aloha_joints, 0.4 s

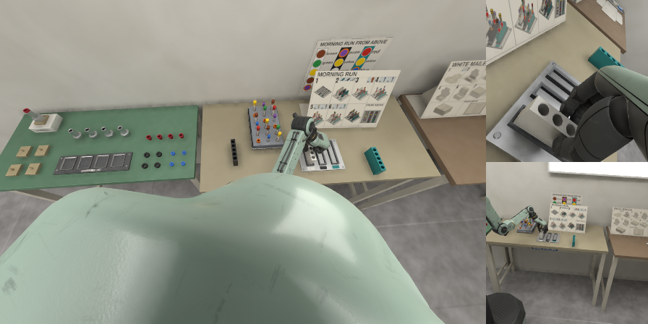R joints -1 17 91 -30 -87 55, 646 -87 63, -1 1 -100, 52 -85 -2, 19, tips 19 36 148, 31 73 150, 9 73 150, -14 52 67. Torso joints 745. Base. Camera 84 26 853, 39 19 -90, 44 -90 0
[-0.010, 0.289, 1.581, -0.531, -1.526, 0.964, 0.16, 0.019, 0.036, 0.148, 0.031, 0.073, 0.150, 0.009, 0.073, 0.150, -0.014, 0.052, 0.067, 0.745, 0.000, 0.000, 0.000]

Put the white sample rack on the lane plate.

[-0.007, 0.280, 1.595, -0.529, -1.530, 0.959, 0.03, 0.022, 0.059, 0.141, 0.029, 0.064, 0.147, 0.007, 0.060, 0.144, -0.014, 0.052, 0.067, 0.744, 0.000, 0.000, 0.000]
